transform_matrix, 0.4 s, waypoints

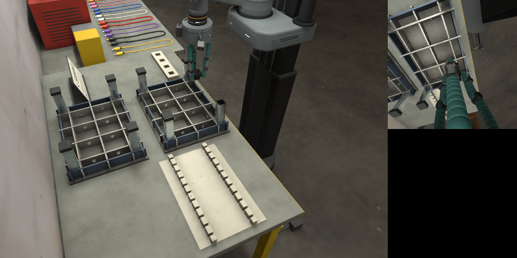R 413 169 191, 0 -1 -100, -91 -42 0, 41. Base. Camera 808 994 783, -30 -65 -70, -91 42 0
matrix: 0.417 -0.909 0.002 0.413 -0.909 -0.417 -0.011 0.169 0.011 0.002 -1.000 0.191; gripper: 0.041
base: 0.000 0.000 0.000

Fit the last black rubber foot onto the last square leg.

matrix: 0.490 -0.872 0.003 0.390 -0.872 -0.490 -0.002 0.264 0.003 -0.001 -1.000 0.190; gripper: 0.032
